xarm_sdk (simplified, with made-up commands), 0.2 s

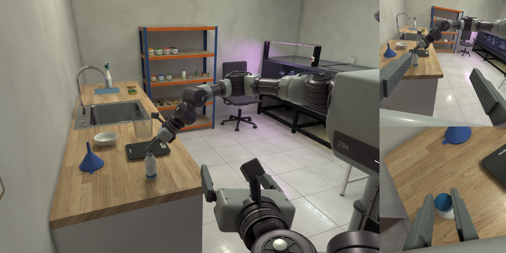R 618 -535 146, 67 -28 -69, -38 -92 0, 27. L 536 27 355, -23 -97 -7, -96 24 -11, 104. Camera 753 388 630, -31 -87 -39, -94 34 -1
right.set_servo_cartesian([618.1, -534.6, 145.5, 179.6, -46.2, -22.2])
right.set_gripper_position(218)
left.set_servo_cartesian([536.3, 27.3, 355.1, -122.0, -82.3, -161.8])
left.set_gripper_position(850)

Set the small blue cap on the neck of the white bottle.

right.set_servo_cartesian([617.9, -534.2, 143.0, 179.7, -46.3, -22.2])
right.set_gripper_position(144)
left.set_servo_cartesian([536.4, 27.2, 355.1, -121.4, -82.2, -162.4])
